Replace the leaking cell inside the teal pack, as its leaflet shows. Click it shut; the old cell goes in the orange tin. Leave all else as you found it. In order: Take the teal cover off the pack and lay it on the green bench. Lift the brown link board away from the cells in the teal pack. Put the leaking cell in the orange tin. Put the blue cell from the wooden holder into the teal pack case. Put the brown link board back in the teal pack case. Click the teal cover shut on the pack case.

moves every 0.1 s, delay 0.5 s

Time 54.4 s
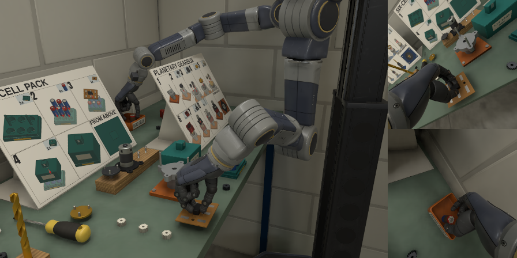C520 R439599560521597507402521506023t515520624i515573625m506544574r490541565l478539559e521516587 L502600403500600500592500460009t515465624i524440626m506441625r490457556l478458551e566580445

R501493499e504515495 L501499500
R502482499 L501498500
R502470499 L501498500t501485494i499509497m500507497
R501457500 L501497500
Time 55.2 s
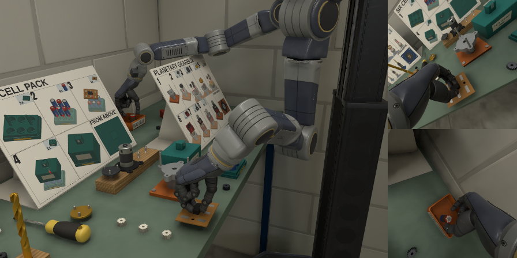C520 R439594560521597508402521506023t515520624i515573625m506544574r490540566l479539559e526533586 L502600403500600500592500460009t515465624i524440626m506441625r490457556l478458551e566580445

R509450508499502500500 L501496500
R510451509500502501500 L501496500
R512452510500502501500 L501496499
R514452512499502500500e505477509 L501496499
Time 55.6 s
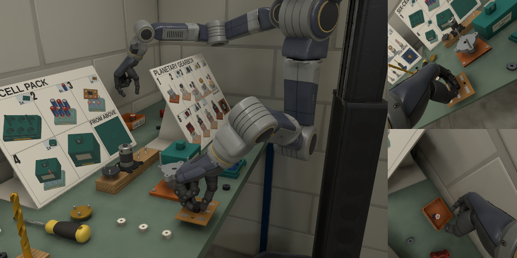C520 R441573562520598508402519507023t515520624i515573625m506544574r490540566l479539559e526524591 L502599403500600500592500460009t515465624i524441625m507441625r490457556l478458551e566580444

R515456513499502500500e506477509 L501496500
R514462512499502501500e508482509 L501496500
R510473509
R504488504 L501499500
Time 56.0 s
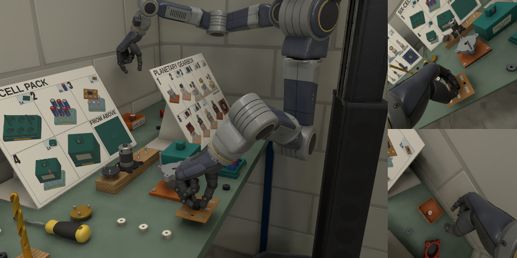C520 R444551565519598506402518510023t515520624i515573625m506544574r490540566l479539559e528515595 L502598403500600500592500460009t515465624i524441625m507441625r490457556l478458551e565580444

hold
hold
hold
R502499500 B500500499
